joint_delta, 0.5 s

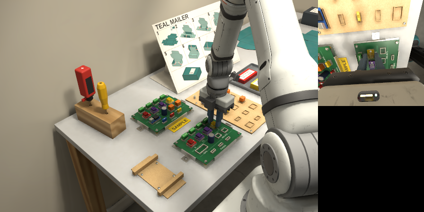R joints 37 44 115 -1 20 -126, 435 -285 38, 0 0 -100, -100 0 0, 22. Torso joints 571. Base. Camera -37 409 715, 59 -55 -59, -70 -71 -4

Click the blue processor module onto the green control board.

R506503402502594492502
